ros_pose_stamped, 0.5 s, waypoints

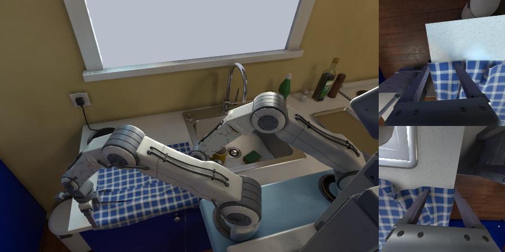R 510 223 926, -5 1 -100, -100 0 5, 66. L 506 647 926, -5 1 -100, 100 0 -5, 66. Camera 17 396 1783, 72 -19 -67, -25 -97 1
right_pose: {position: {x: 0.5101, y: 0.2231, z: 0.9259}, orientation: {x: 0.708, y: -0.706, z: -0.022, w: 0.016}}
right_gripper: {position: 0.0664}
left_pose: {position: {x: 0.5065, y: 0.6469, z: 0.9257}, orientation: {x: -0.705, y: -0.708, z: 0.016, w: 0.021}}
left_gripper: {position: 0.0660}

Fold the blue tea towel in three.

right_pose: {position: {x: 0.5611, y: 0.2227, z: 0.9224}, orientation: {x: 0.708, y: -0.706, z: -0.017, w: 0.016}}
right_gripper: {position: 0.0786}
left_pose: {position: {x: 0.5551, y: 0.6457, z: 0.9227}, orientation: {x: -0.706, y: -0.708, z: 0.017, w: 0.016}}
left_gripper: {position: 0.0791}
